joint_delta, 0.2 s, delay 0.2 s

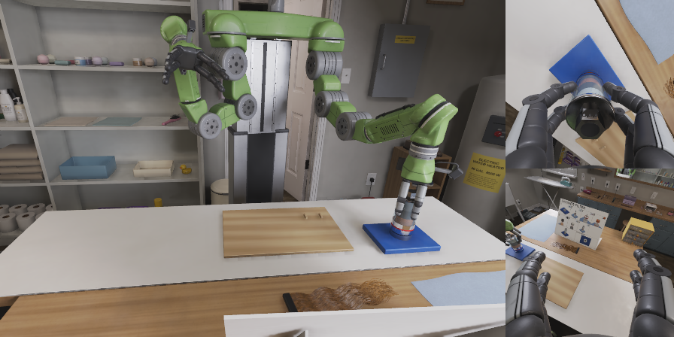R joints 67 -22 82 110 132 -150 132, 378 -345 411, 89 11 -45, 19 -97 15, 126, tips 18 -74 147, 18 74 147, -18 74 147, -18 -74 147. L joints -3 35 27 53 65 -154 -161, 635 169 100, 0 0 -100, 65 -76 0, 38, tips 19 27 146, 18 -27 146, -18 -28 146, -18 27 146. Torso joints 714. Base. Camera 1125 -434 468, -88 29 -38, 30 95 3

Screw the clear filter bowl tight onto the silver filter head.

Rt500500500i500500500m500500500r500500500 L500503495504504495470485t500491497i500514496m500514496r500485496 B500500500
